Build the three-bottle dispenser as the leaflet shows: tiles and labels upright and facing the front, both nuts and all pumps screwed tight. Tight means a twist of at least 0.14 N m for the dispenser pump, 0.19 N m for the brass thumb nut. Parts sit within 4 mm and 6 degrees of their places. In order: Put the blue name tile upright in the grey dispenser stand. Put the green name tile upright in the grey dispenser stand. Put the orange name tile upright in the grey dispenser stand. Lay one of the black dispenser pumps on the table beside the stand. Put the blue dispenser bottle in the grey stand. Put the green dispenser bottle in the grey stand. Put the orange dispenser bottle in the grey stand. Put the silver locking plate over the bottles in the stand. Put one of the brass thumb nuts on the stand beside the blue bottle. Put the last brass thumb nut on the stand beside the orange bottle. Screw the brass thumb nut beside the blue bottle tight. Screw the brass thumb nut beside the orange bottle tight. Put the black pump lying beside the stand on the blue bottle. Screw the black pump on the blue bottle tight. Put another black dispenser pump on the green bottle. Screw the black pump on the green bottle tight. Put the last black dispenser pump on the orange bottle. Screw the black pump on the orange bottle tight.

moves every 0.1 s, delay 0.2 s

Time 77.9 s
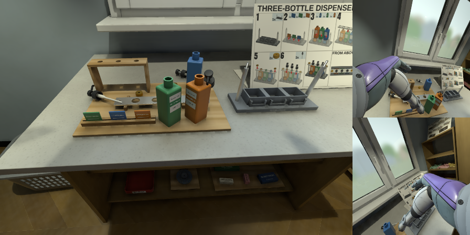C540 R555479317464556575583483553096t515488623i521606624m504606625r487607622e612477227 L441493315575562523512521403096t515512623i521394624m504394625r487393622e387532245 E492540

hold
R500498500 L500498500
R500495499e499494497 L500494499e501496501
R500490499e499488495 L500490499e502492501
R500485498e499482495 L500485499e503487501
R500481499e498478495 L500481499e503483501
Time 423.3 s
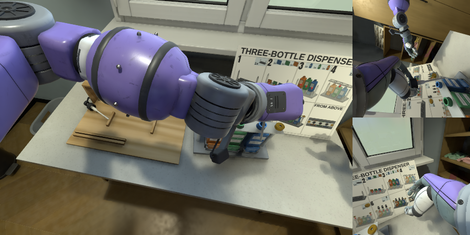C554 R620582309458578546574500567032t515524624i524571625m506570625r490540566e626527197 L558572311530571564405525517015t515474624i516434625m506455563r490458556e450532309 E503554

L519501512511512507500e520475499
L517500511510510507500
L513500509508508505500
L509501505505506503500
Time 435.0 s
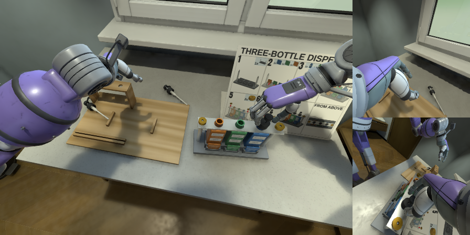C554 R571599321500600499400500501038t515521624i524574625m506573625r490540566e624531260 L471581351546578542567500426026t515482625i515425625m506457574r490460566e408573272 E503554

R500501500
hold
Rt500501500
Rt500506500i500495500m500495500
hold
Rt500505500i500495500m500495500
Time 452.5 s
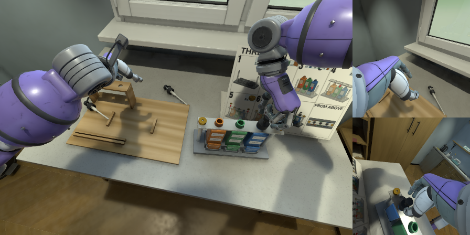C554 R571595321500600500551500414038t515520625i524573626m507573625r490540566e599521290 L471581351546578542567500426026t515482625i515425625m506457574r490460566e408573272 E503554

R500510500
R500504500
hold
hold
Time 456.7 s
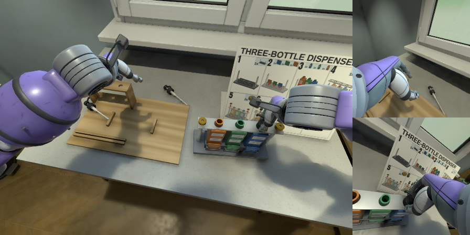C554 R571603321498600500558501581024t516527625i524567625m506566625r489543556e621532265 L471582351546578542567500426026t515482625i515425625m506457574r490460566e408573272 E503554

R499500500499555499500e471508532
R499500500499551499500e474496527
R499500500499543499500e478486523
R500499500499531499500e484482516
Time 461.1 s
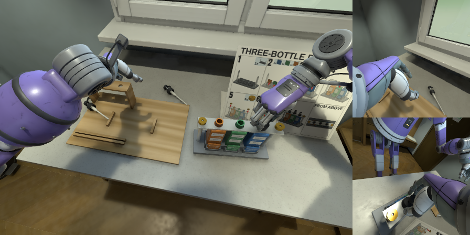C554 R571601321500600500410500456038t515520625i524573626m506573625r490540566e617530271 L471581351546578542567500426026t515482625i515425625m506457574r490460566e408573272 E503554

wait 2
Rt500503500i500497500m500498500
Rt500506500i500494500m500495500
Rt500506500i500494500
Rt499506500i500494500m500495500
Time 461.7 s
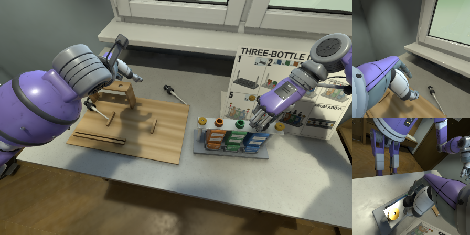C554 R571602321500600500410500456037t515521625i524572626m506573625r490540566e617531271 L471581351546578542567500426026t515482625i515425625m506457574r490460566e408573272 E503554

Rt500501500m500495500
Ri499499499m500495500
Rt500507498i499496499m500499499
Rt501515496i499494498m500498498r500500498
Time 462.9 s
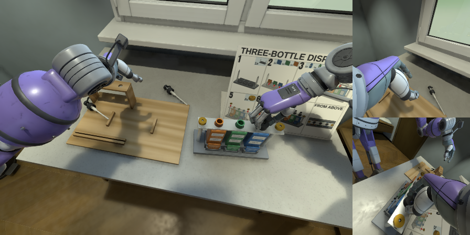C554 R571602321501600499400501503025t514527624i524566626m506567625r490540560e623530261 L471581351547578542567500426026t515482625i515425625m506457574r490460566e408573272 E503554

R500500500501539500500r500501498
R500500499501535500500r500501499
R500500499500534500500i499490497r500501499
R500501500500535500500e501509493
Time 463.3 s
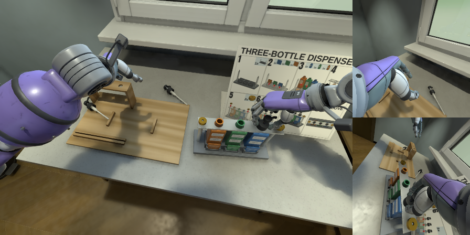C554 R572603321501600499422501563025t514527624i524566626m506567625r490541557e628528249 L471581351547578542567500426026t515482625i515425625m506457574r490460566e408573272 E503554

R500501500500536500500
R500500500500536500500e499514501
R500500501501534500500
R501500500501529500500
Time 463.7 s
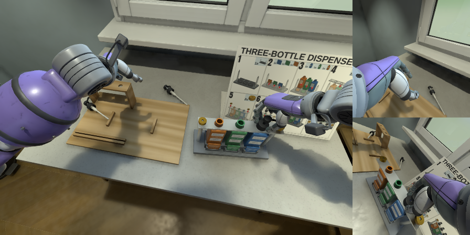C554 R571603321500600499462501592024t514527624i525566626m507567625r490542556e629530246 L471581351546578542567500426026t515482625i515425625m506457574r490460566e408573272 E503554

R500499500500516500500
R500500500t504514497i498492498m499494498r500501499
Rt504512497i498493498m499495498
hold
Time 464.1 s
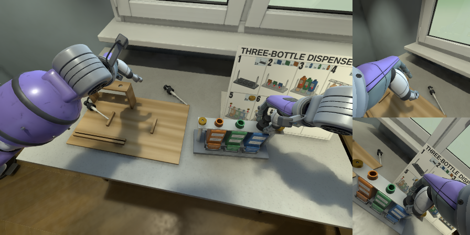C554 R571603321499600500500500600024t514527624i525566626m507567625r490542556e628534249 L471581351546578542567500426026t515482625i515425625m506457574r490460566e408573272 E503554

R500500500
Rt503516496i499491498m500494498
Rt503519495i499489497m500493498
R500500500500503499500
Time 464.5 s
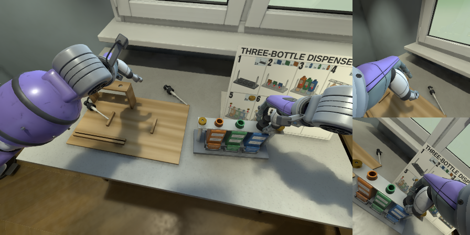C554 R571603321499600500500500600025t516526624i524566626m506566625r490543555e628534249 L471581351546578542567500426026t515482625i515425625m506457574r490460566e408573272 E503554

R500500500500510499500t503519495i498489497
R500500500500517500500m500492497
R500500500500519500500
R500500500500519500500
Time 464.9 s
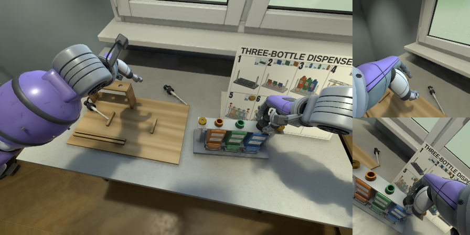C554 R571603321500600500507500600024t515527624i525566626m506566625r490543555e627535250 L471581351546578542567500426026t515482625i515425625m506457574r490460566e408573272 E503554

R500500500500519500500
R500500500500518499500
R500500500500518499500e492502518
R500500500500519500500i498488497
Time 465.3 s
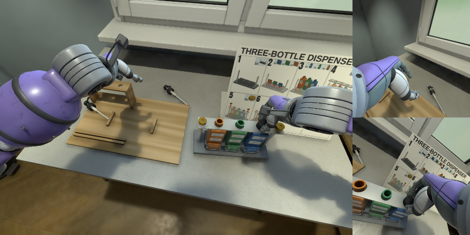C554 R571603321499600500534500594024t515527624i525566626m506566625r490543555e625537256 L471581351546578542567500426026t515482625i515425625m506457574r490460566e408573272 E503554

R500500500500519500500t504522493i498487496m500491496
R500500500500518499500t506525492i497486496m500489496
R500500500500518499500t507526491m500488495
R500500500500519500500t508526491
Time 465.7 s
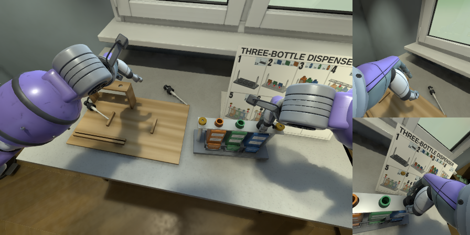C554 R571603321499600500558500582024t513527624i525565626m506567625r490543555e621538263 L471581351546578542567500426026t515482625i515425625m506457574r490460566e408573272 E503554

R500500500500519500500t509526491
R501500500500519499500t510526491i497486495
R500500500500519499500e489503515
R500500500500517500500
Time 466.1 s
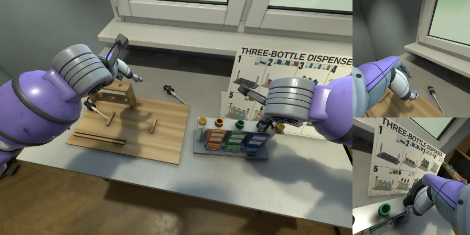C554 R571603321499600501578500563023t511528624i524565626m506567625r490543555e617541269 L471581351546578542567500426026t515482625i515425625m506457574r490460566e408573272 E503554

R500500500500513500500t512526491
R501500499499509500500
R501499498500507499500
R501499498500506500500
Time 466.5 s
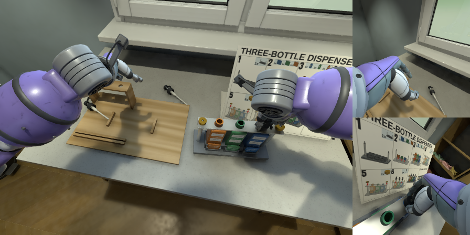C554 R571603321500600501590500544023t514528624i524564625m507567625r490543555e613543274 L471582351546578542567500426026t515482625i515425625m506457574r490460566e408573271 E503554

R501499498500506500500
R501499498499507500500t506526491i498489496m499486495
R501499498499507500500
R500500499500500500500
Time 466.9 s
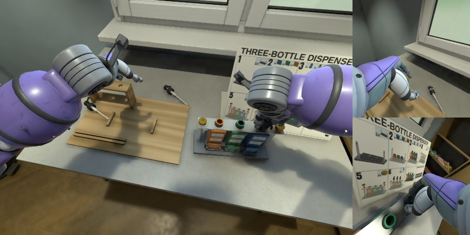C554 R571603321500600501593500536022t516528624i524563625m507567625r490543555e612544275 L471582351546578542567500426026t515482625i515425625m506457574r490460566e408573271 E503554

hold
hold
hold
hold
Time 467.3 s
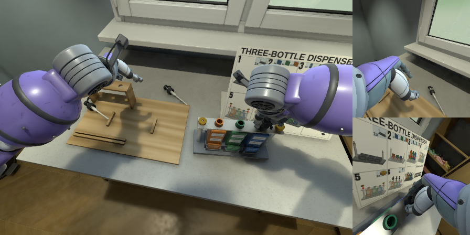C554 R571603322500600501594499534022t515528624i525563625m507568625r490543555e611544276 L471582351546578542567500426026t515482625i515425625m506457574r490460566e408573271 E503554

Rt507525491i497490497
Rt504512497i499495499m499493498
Rt500499500i501500500m500499500
Ri500501500m500501500
Rt500499500i500502500m500501500
R500500499t500499500i499502500m500502500
Rt500497500i500503500m500503500
Rt500493500i499507500m500506500r500498504
Rt500495500i499507500m500504500r500497506
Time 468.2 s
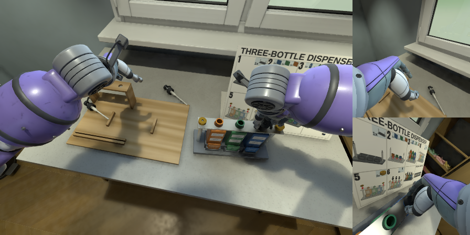C554 R571603321500600501594500533028t515525625i525566625m507570626r490543555e611544276 L471582351546578542567500426026t515482625i515425625m506457574r490460566e408573272 E503554

Rm500501500r500497507
Ri500501500r500499506
Rt501500500r500500504
hold
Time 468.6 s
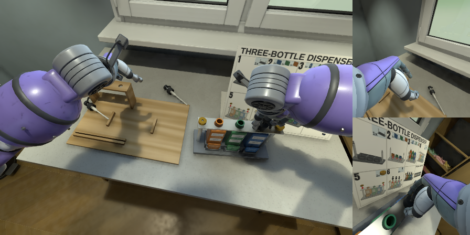C554 R571603321500600501594500533039t514520625i524573625m507575626r490540561e611544276 L471582351546578542567500426026t515482625i515425625m506457574r490460566e408573272 E503554

Rr500500502
Rr500500501
Lt500499500
R500497500 L501502502501502501500t500496499i500502500
R500493500e501493501 L503505504502504503500t501491498i501508499m500500498r500499498
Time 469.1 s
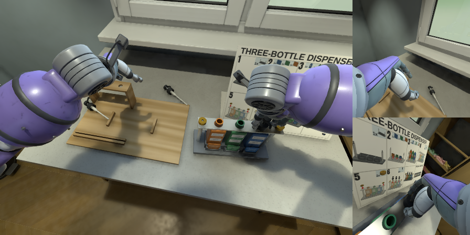C554 R571603321500600501594500533039t515520624i524573625m507574626r490540566e611544276 L471582351546578542567500426026t515482625i515425625m506457574r490460566e408573272 E503554

R501487500e502486502 L506510509503508507500t500497500i500502500m499500500r500499500
R502480500e503480502 L510515515506513510500t500502500i500499500r500500501
R507474499e507475498 L514521520508517513500m500500501
R514469496e512468491 L516525523510521516500
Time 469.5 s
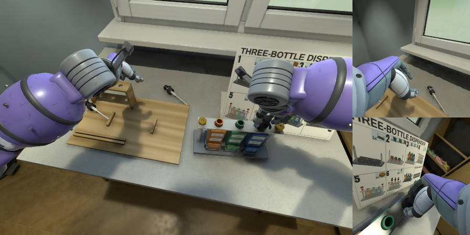C554 R571599321500600501594500533039t515520624i524573625m507574626r490540566e612542276 L473585354545580541560507420019t516476624i516429625m506457574r490459565e408573272 E503554

R525470493e519472479 L518527525511523518500
R535474491e522482468 L518527526511523518500
R544481489e525491458 L519529526511524518500
R549487488e524494453 L518528526511524518500
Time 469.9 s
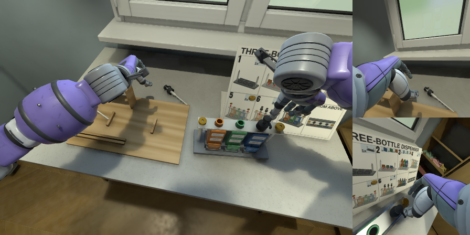C554 R579587319500600501594500533039t515520624i524573625m507574626r490540566e617530272 L480596364537584539529530409023t515480624i516426625m506457574r490460566e410573274 E503554

R552493487e522497449 L518529526511524518500
R553497486 L518528526511524518500
R551499487 L519528526511524518500
R544500488 L519529525511524518500
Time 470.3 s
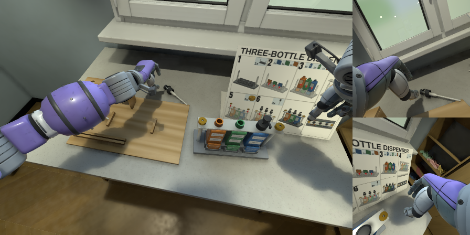C554 R600582314500600501594500533039t515520624i524573625m507574626r490540566e627527253 L487608375528587541486546412023t515480624i516426625m506457574r490460566e415571280 E503554

R534500491 L517526524510522517500
R523500494 L514522522509519515500
R512500497 L510516516506514511500
R505500499 L507511511504510507500
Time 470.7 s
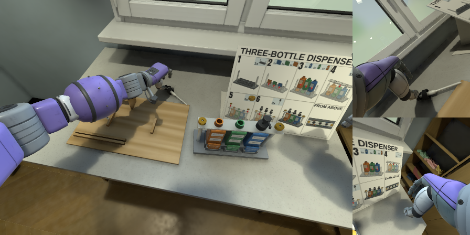C554 R617582310500600501594500533039t515520624i524573625m507574626r490540566e631527236 L494620386520587546448549430023t515480624i516426625m506457574r490460566e426567291 E503554

L503505506502505504500
L501502502501502502500
hold
hold
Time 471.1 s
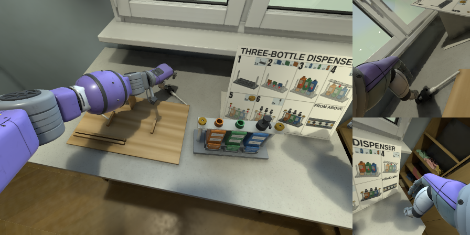C554 R619582309500600501594500533039t515520624i524573625m507574626r490540566e631527233 L496624390518586548435547441023t515480624i516426625m506457574r490460566e435563297 E503554

hold
L500502500
L500505500
L501509500
L501513499
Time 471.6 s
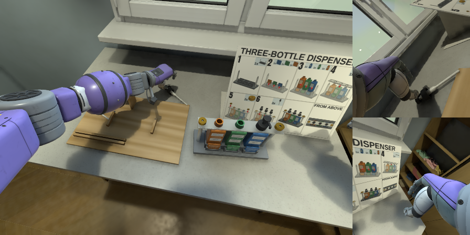C554 R619582309500600501594500533039t515520624i524573625m507574626r490540566e631527234 L496624390518586548434547441023t515480624i516426625m506457574r490460566e435563297 E503554

L500516499
L500518499
L500517500
L500515500
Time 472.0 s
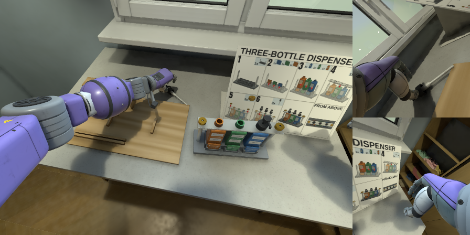C554 R619582309500600501594500533039t515520624i524573625m507574626r490540566e631527234 L497630389518586548434547441023t515480624i516426625m506457574r490460566e438566296 E503554

L500510500
L500506500
L500503500
hold
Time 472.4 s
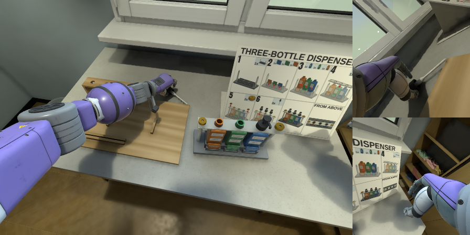C554 R619582309500600501594500533039t515520624i524573625m507574626r490540566e631527234 L497635390518586548434547441023t515480624i516426625m506457574r490460566e443570295 E503554

Lt500501501
hold
Lt500498501i499501501
Lt500495500i499504500
hold
L500501500t500495500i500506500
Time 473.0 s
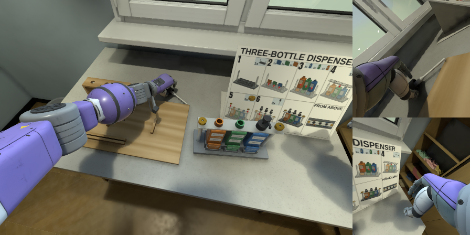C554 R619582309500600501594500533039t515520624i524573625m507574626r490540566e631527234 L497636389518586548434547441023t515479625i515426625m506457574r490460566e444570295 E503554

Lt500495500i500505500
Li500505500
hold
Lt501491498i502510498m500500498r500500498
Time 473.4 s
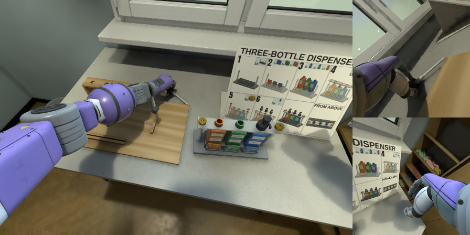C554 R619582309500600501594500533039t515520624i524573625m507574626r490540566e631527234 L497636389518586548434547441014t515474625i515432626m506457574r490460566e444570295 E503554

Lt502485495i503515495m500500497r500500497
Lt502483495i503517495m500500497r500500497
Lt501482495i502518495m500500497r500500497
L500499500m500500497r500500497
L500496500t502483495m500500497r500500497
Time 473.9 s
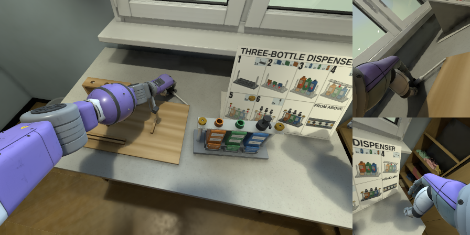C554 R619582309500600501594500533039t515520624i524573625m507574626r490540566e631527234 L497636389518586548434547441012t515472624i516434625m506457571r490460564e444570295 E503554

L500492500m500500497r500500497
L501484498502501500500
L503476496504502501500t502482495m500500497r500499497
L505468492507502503500
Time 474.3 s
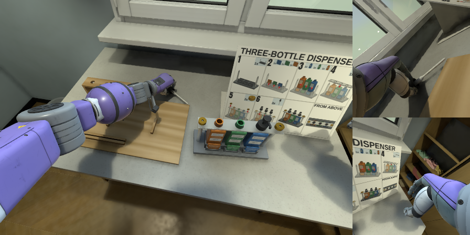C554 R619582309500600501594500533039t515520624i524573625m507574626r490540566e631527234 L497634389518586548434547441012t515472624i515434626m506457568r490460560e442570295 E503554

L509461488511503504500
L511458484514505506500m500499498r500499499
L513457483515506507500
L514458483516506507500
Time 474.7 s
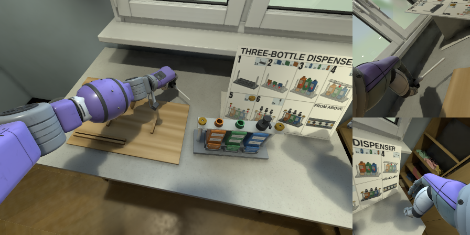C554 R619582309500600501594500533039t515520624i524573625m507574626r490540566e631527234 L499622386516581556431550448012t515472624i515434626m507457565r490459557e432569292 E503554

L514457482517507506500m500499499r500499499e485497494
L513458482516507506500e486494497
L513457482516506507500e488493499
L514459482516506507500e491493500
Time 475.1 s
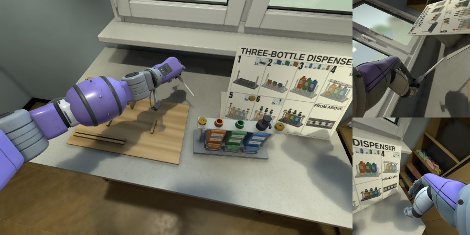C554 R619582309500600501594500533039t515520624i524573625m507574626r490540566e631527234 L505603379514567572422552467012t515472624i515434626m507455563r490458556e424569288 E503554

L514458482517506507500e492491501
L516463480516506506500
L518470477516506507500
L522480473516506507500
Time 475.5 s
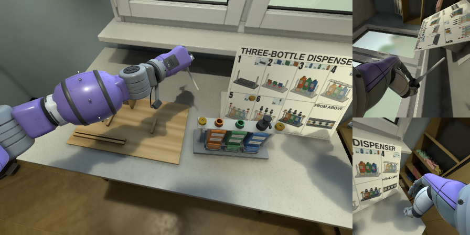C554 R619582309500600501594500533039t515520624i524573625m507574626r490540566e631527234 L510584372515550585414549486013t515472624i515434626m507455562r490457556e419565288 E503554

L525488468517507507500
L528496465517507507500
L530500463516506507500
L531502461516506506500
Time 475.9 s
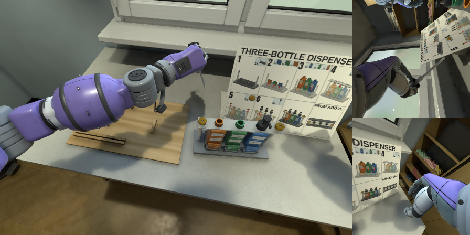C554 R619582309500600501594500533039t515520624i524573625m507574626r490540566e631527233 L520573361519530593409541505013t515472624i515434626m507455562r490457556e420566287 E503554

L530502462516506506500e515516495
L530503462516506507500e515513498
L531502462517506507500e517512498
L530503463516506507500e518511498
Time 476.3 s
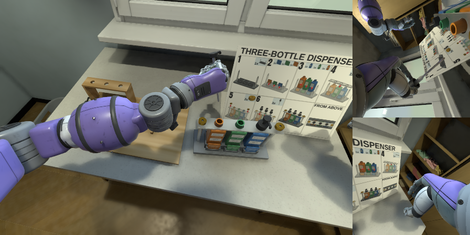C554 R619582309500600501594500533039t515520624i524573625m507574626r490540566e631527234 L533573345525510596407528522013t515472624i515434626m507455562r490457556e425574285 E503554

L530502463516506507500e518509499
L526502468514506506500e517507501
L522501474512505505500e514505501
L516501481509504504500e511503501
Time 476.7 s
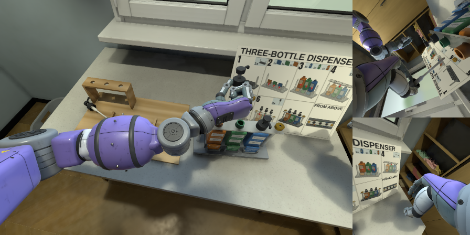C554 R619582309500600501594500533039t515520624i524573625m507574626r490540566e631527234 L546573329534489594407511535013t515472624i515434626m507455562r490457556e433579284 E503554

L510501488505502502500e507501501
R500500500 L505501494
hold
hold
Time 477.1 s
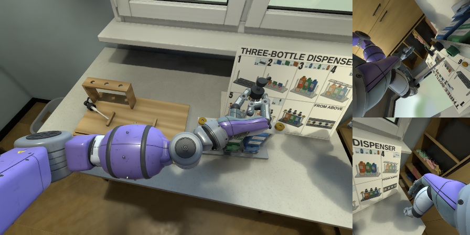C554 R619582309500600501594500533039t515520624i524573625m507574626r490540566e631527234 L554573320539479589409501541013t515472624i515434626m507455562r490457556e438580285 E503554

L500502500500500502500
L501504501501500504500
L501507501501500504500
L501508501
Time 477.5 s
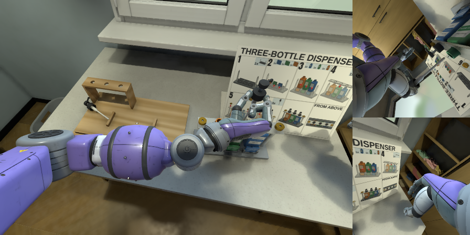C554 R619582309500600501594500533039t515520624i524573625m507574626r490540566e631527234 L554574320540479589409499541013t515472624i515434626m507455562r490457556e438580285 E503554

L501507500
L500505500
L500503500
hold
